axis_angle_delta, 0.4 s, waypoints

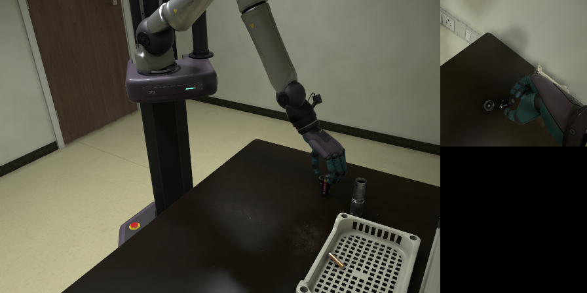R 465 412 60, 0 0 -100, 76 65 0, 34, tips 15 22 124, 21 71 126, 4 71 125, -12 72 122, -28 74 109. Camera 1269 -6 626, -87 14 -48, 18 98 -4

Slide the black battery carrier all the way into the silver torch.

position: 0.2 0.0 -0.4; rotation: 0.64 -0.77 -0.01 0.2; gripper: 2.0; thumb: 0.0 0.7 0.0; index: 0.0 -0.9 0.0; middle: 0.0 -0.8 0.0; ring: 0.0 -0.8 0.0; little: 0.0 -0.7 0.0
